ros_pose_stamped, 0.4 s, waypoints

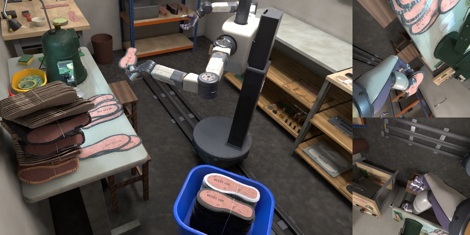R 584 -348 907, 87 48 -11, -6 -13 -99, 47, tips 15 16 125, 21 78 126, 4 78 126, -12 78 121, -28 80 109. L 516 465 925, 87 -49 9, -14 -6 99, 0, tips 15 -37 124, 21 -52 126, 4 -51 124, -12 -48 122, -27 -49 109. Base. Camera -294 1535 1706, 31 -69 -65, -89 -46 6
right_pose: {position: {x: 0.5838, y: -0.3477, z: 0.9065}, orientation: {x: -0.658, y: 0.350, z: -0.362, w: 0.559}}
right_gripper: {position: 0.0471}
right_thumb: {thumb_x: 0.0152, thumb_y: 0.0156, thumb_z: 0.1247}
right_index: {index_x: 0.0211, index_y: 0.0778, index_z: 0.1255}
right_middle: {middle_x: 0.0037, middle_y: 0.0776, middle_z: 0.1257}
right_ring: {ring_x: -0.0124, ring_y: 0.0781, ring_z: 0.1214}
right_little: {little_x: -0.0276, little_y: 0.0801, little_z: 0.1094}
left_pose: {position: {x: 0.5162, y: 0.4650, z: 0.9251}, orientation: {x: 0.601, y: 0.303, z: 0.413, w: 0.614}}
left_gripper: {position: 0.0000}
left_thumb: {thumb_x: 0.0149, thumb_y: -0.0373, thumb_z: 0.1245}
left_index: {index_x: 0.0208, index_y: -0.0523, index_z: 0.1257}
left_middle: {middle_x: 0.0037, middle_y: -0.0506, middle_z: 0.1244}
left_ring: {ring_x: -0.0124, ring_y: -0.0484, ring_z: 0.1215}
left_little: {little_x: -0.0272, little_y: -0.0490, little_z: 0.1095}
base: {forward: 0.0000, left: 0.0000, turn_left: 0.000}

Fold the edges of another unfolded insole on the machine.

right_pose: {position: {x: 0.5848, y: -0.2835, z: 0.9126}, orientation: {x: -0.677, y: 0.279, z: -0.323, w: 0.600}}
right_thumb: {thumb_x: 0.0153, thumb_y: 0.0165, thumb_z: 0.1246}
right_index: {index_x: 0.0210, index_y: 0.0772, index_z: 0.1257}
right_middle: {middle_x: 0.0037, middle_y: 0.0777, middle_z: 0.1257}
right_ring: {ring_x: -0.0124, ring_y: 0.0783, ring_z: 0.1214}
right_little: {little_x: -0.0275, little_y: 0.0798, little_z: 0.1093}
left_pose: {position: {x: 0.5451, y: 0.3473, z: 0.9240}, orientation: {x: 0.623, y: 0.250, z: 0.359, w: 0.648}}
left_thumb: {thumb_x: 0.0173, thumb_y: -0.0528, thumb_z: 0.1188}
left_index: {index_x: 0.0197, index_y: -0.0430, index_z: 0.1219}
left_middle: {middle_x: 0.0040, middle_y: -0.0476, middle_z: 0.1231}
left_ring: {ring_x: -0.0121, ring_y: -0.0461, ring_z: 0.1207}
left_little: {little_x: -0.0280, little_y: -0.0498, little_z: 0.1094}
base: {forward: 0.0001, left: -0.0001, turn_left: 0.000}
